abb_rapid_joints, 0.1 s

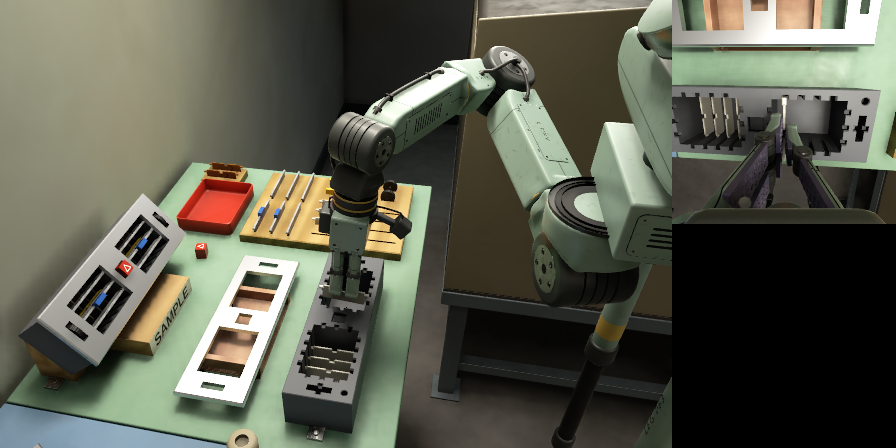R joints 73 109 -68 132 116 -87 64, 563 15 81, 9 7 -99, 1 -100 -7, 2. Torso joints 585. Base. Camera 428 666 706, 18 -78 -61, -98 -21 -2
MoveAbsJ [72.8,108.8,-67.8,132.5,116.0,-86.7,63.6], vmax, fine, tool0;
g_MoveTo 2.1;
Set_torso [584.8];
Set_base [0.0,0.0,0.0];

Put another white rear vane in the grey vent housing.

MoveAbsJ [72.8,108.2,-69.3,133.4,114.5,-85.7,64.5], vmax, fine, tool0;
g_MoveTo 0.0;
Set_base [-0.1,0.0,0.0];
